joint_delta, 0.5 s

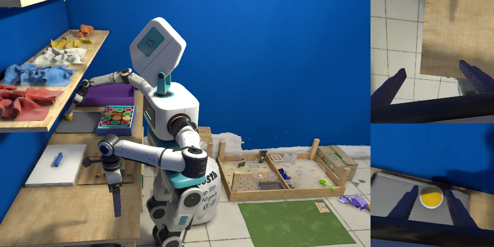R joints 98 77 -121 51 -56 40 -29, 536 -719 69, 59 -10 -80, -17 -99 0, 66. L joints 131 72 -124 117 -77 90 -139, 380 350 162, 0 0 -100, 0 -100 0, 128. Torso joints 388. Base. Camera 462 1201 956, -35 -81 -47, -93 37 5

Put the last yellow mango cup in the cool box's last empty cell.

R483499503498515489490494 B500500500
